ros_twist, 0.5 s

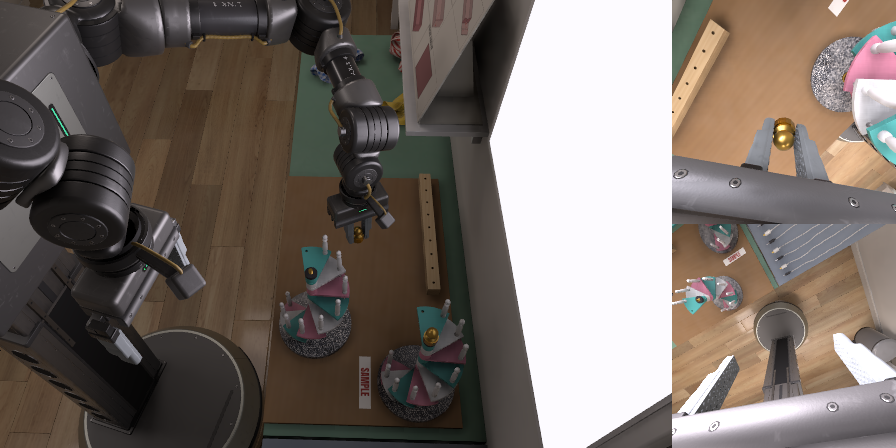R 369 -118 575, 0 0 -100, 0 -100 0, 110. L 503 289 194, 4 -4 -100, -78 -63 0, 23. Base. Camera 651 -323 1140, -17 54 -82, 96 29 -1

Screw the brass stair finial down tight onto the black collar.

right_twist: {linear: {x: 0.000, y: 0.000, z: 0.000}, angular: {x: 0.00, y: 0.00, z: 0.00}}
right_gripper: {position: 0.110}
left_twist: {linear: {x: 0.026, y: -0.152, z: 0.185}, angular: {x: -0.13, y: -0.12, z: 0.05}}
left_gripper: {position: 0.000}
cmd_vel: {linear: {x: 0.000, y: 0.000}, angular: {z: 0.000}}
